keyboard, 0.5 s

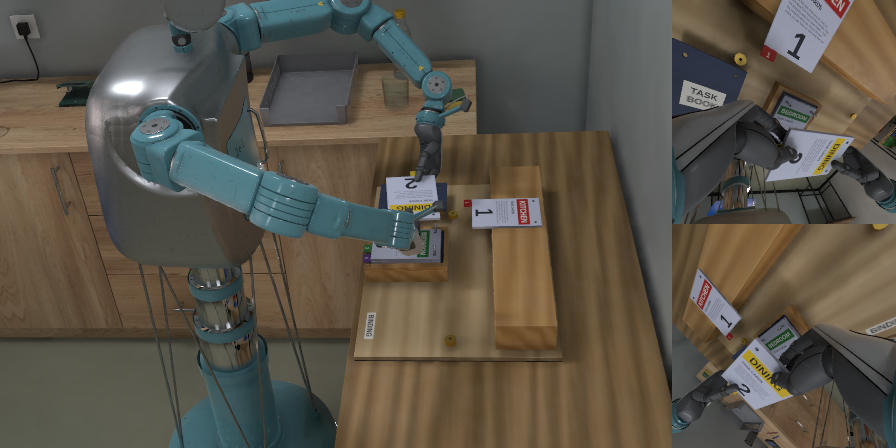R 38 1120 1578, 3 4 100, 12 99 -4, 3, tips 15 39 123, 20 58 124, 3 56 124. L 66 1116 1703, -41 10 -90, -7 -99 -8, 0, tips 16 -39 124, 21 -53 125, 1 -52 125. Base. Camera 2138, -6 58 81, 99 10 0

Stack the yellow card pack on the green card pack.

R> s3 z7 thumb -1 -3 0 index 0 3 0 middle 0 4 0 L> thumb -1 0 -1 middle 0 1 0
